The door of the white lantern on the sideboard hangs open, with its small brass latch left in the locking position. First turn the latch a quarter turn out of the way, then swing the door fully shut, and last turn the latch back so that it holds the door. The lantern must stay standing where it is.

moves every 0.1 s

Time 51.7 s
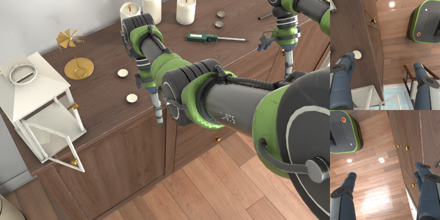C555 R596699441500600500463500593126t500425646i512574647m488574647e619613382 L493699400500600500537500407126t500575645i512426647m488426647e517613341

R501499498 L501499498t500499500i500501500m500501500
L499499498501500501500t500491500i500509500m500509500
L496500498502500503500t500488500i500512500m500512500
L491502498505500506500t500489500i500511500m500511500
L487504497508499509500t500489500i500511500m500511500
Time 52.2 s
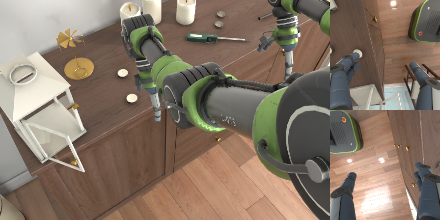C555 R596699441500600500463500593126t500425646i512574647m488574647e619613382 L492700400498600501537502407112t500565646i512436647m488436647e517615339

L483505495510499512500t500489500i500511500m500511500
L480504494512499514500t500489500i500511500m500511500
L479503492514500516500t500489500i500511500m500511500
L479501490515500517500t500489500i500511500m500511500
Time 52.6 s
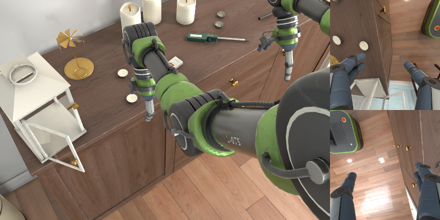C555 R596699441500600500463500593126t500425646i512574647m488574647e619613382 L485701399483597514536520409083t500551646i512451647m488451647e521623329

L480499488515499518500t500489500i500511500m500511500
L481497487515499518500t500489500i500511500m500511500
L481496486515499518500t500489500i500512500m500512500
L482495485515500518500t500499500i500501500m500501500
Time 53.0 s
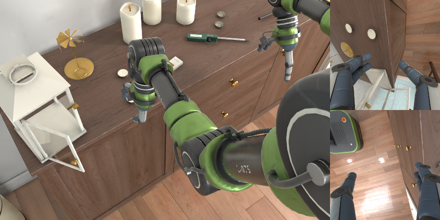C555 R596699441500600500463500593126t500425646i512574647m488574647e619613382 L478701396464588530531542414056t500537646i512464647m488464647e526632315

L483494485516499518500t500491498i500507499m500507499
L484493484516499518500t500495500i500505500m500505500
L484493484516499518500t500495500i500505500m500505500
L484492484515500518500t500493499i500506499m500506499
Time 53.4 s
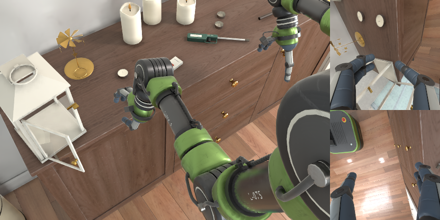C555 R596699441500600500463500593126t500425646i512574647m488574647e619613382 L472699392448573544521561424044t500531646i512470647m488470647e532637301

L485492484515500518500t500484495i500512497m500512497
L485492483515500517500t500501500i500501500m500501500
L485492483516500517500i500497501m500497501
L484492483516500518500
